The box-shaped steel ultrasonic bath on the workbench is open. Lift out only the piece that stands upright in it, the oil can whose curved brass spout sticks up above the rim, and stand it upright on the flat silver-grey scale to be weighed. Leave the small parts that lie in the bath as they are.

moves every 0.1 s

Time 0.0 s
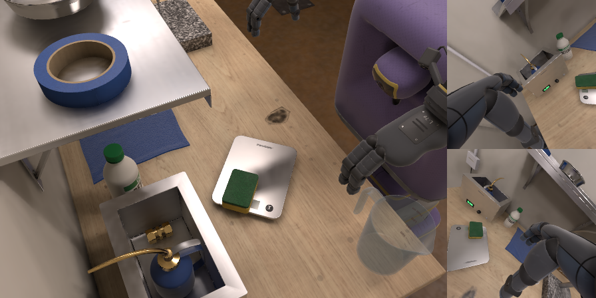C552 R522623431500600500409500458083t517489604i526592607m507592607e528599514 L551620333500600500590500543083t517511604i526408607m507408607e626608301

R501499501 L501499501t500499500i500501500m500501500
L496501500499501500500t500489501i500512500m500512500
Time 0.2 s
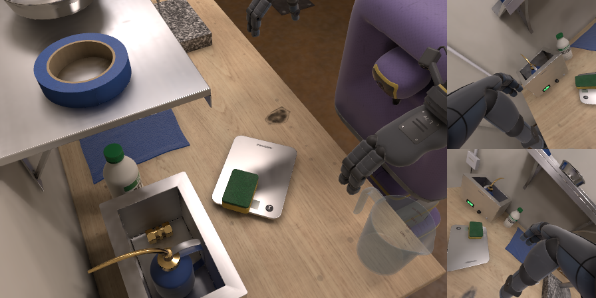C552 R522623431500600500409500458083t517489604i526592607m507592607e528599514 L551620333500600500590500543083t517510604i526409607m507409607e626608301

L488503500497503501500
L478507499494507502500t500492501i500512500m500512500
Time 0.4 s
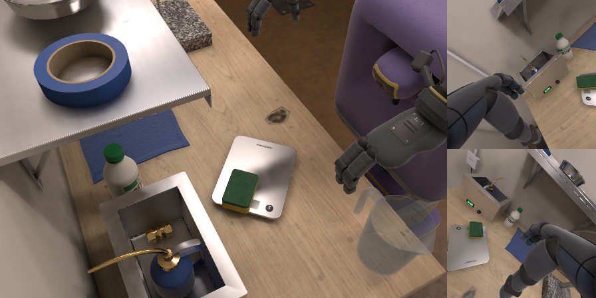C552 R522623431500600500409500458083t517489604i526592607m507592607e528599514 L547621332499600497592502540068t517502605i526418607m507418607e624608302

L469511499490511503500t500495500i500504500m500504500
L462514498487514504500t500494501i500502500
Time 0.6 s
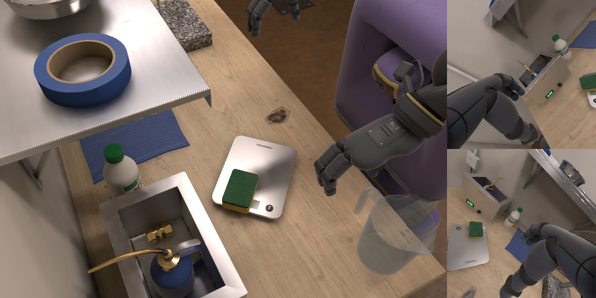C552 R522623431500600500409501458083t517489604i526592607m507592607e528599514 L539624331497599489595507531063t517500606i526421607m507421607e621610303

L457516498484517505500t500484500i500508500m500504500
L456517498482519505500t500494501i500504500m500502500
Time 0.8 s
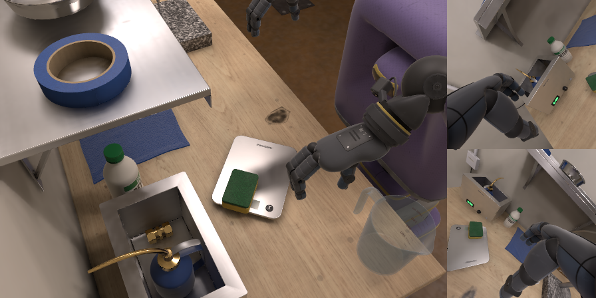C552 R522623431500600500409501458083t517489604i526592607m507592607e528599514 L529628330491597477598513516053t517492606i526423607m507423607e616612304

L458516498482520505500t500489500i500510500m500505500e482508508
L460516498482520506500t500507500i500498500m500498500e485509507
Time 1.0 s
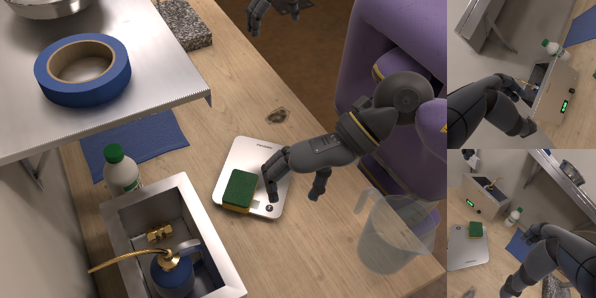C552 R522623431500600500409501458083t517489604i526592607m507592607e528599514 L522631330486594469599516504050t517490606i526425607m507425607e612613306

R502498500 L461516497482520506500e484510508
L461517496482519506500t500509499
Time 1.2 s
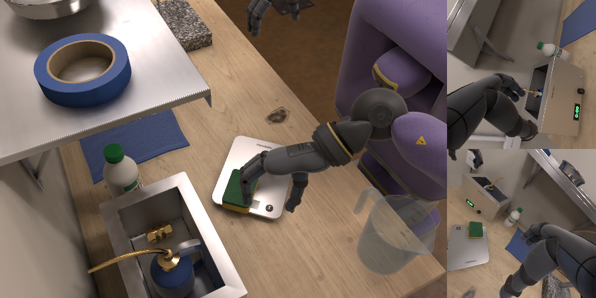C552 R522623431500600500409500458083t517489604i526592607m507592607e528599514 L510635329474587457596520482055t517495606i526423607m507423607e609615308

L460518496482519506500
L457521496482520506500
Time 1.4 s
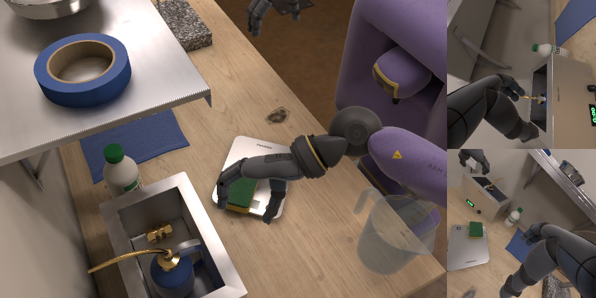C552 R522623431500600500409500458083t517489604i526592607m507592607e528599514 L501640327464579450592520466059t517497606i526423607m507423607e605618310

L455523494482519506500
L458523493485516505500
